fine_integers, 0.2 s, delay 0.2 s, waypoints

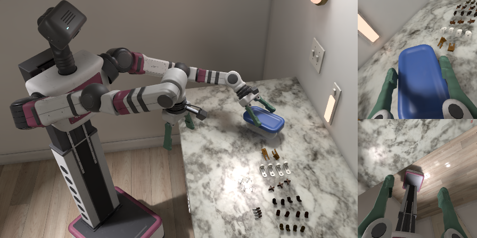R 523 45 306, 0 0 -100, 0 -100 0, 100. L 591 513 78, 82 -4 -57, -5 -100 0, 96. Camera 1071 -540 1104, -50 54 -67, 77 63 -7
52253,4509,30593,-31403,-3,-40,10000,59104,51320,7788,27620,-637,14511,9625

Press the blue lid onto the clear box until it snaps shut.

52253,4533,30531,-31416,-3,-4,10000,59105,51379,6490,27586,-444,14277,8859
